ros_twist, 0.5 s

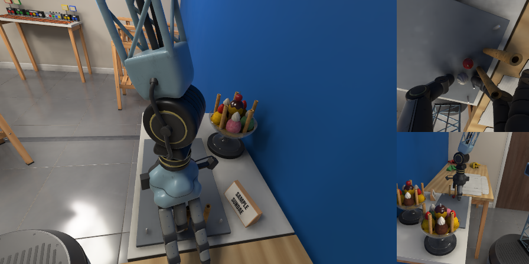R 607 -195 37, 0 -1 -100, -7 -100 1, 37, tips 0 -32 176, 30 125 157, 0 29 178, -30 124 157. Camera 508 -415 462, 44 68 -59, 88 -46 12

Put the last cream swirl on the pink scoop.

twist: {linear: {x: 0.000, y: 0.001, z: -0.002}, angular: {x: 0.00, y: 0.00, z: 0.00}}
gripper: {position: 0.019}
thumb: {thumb_x: 0.000, thumb_y: 0.013, thumb_z: 0.000}
index: {index_x: 0.000, index_y: 0.000, index_z: 0.000}
middle: {middle_x: 0.000, middle_y: -0.016, middle_z: 0.000}
ring: {ring_x: 0.000, ring_y: 0.000, ring_z: 0.000}
